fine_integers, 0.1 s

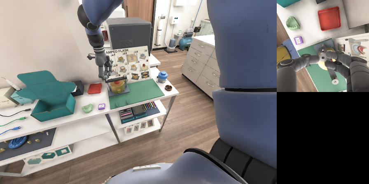R 726 40 168, 0 0 -100, 93 -37 0, 15, tips 0 -20 159, 15 17 160, -15 17 160. Camera 135 -26 558, 68 -20 -71, -28 -96 0
72622,3964,16795,-25968,-17613,3,1477,0,-2033,15886,1517,1692,16017,-1517,1695,16050

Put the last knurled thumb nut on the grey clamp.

72829,4897,16357,-25897,-17704,-7,35,0,-834,15184,1517,698,15515,-1517,758,15590
